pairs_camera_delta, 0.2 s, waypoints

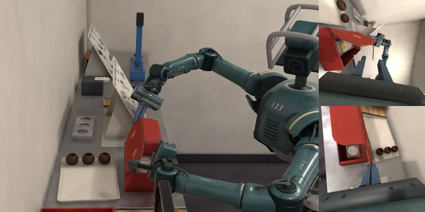R -85 56 1652, -41 88 -25, -86 -46 -22, 2. L -4 131 1375, -11 -30 95, 37 -90 -25, 35. Base. Camera 1633, 5 -94 -34

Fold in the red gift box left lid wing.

R: position x=+0 y=+1 z=+1 rotation rx=+0.1 ry=-0.2 rz=-0.1 grip=-2 | L: position x=-3 y=+1 z=-18 rotation rx=-10.5 ry=-8.0 rz=+13.9 | base forward=+0 left=+0 turn_left=+0.0
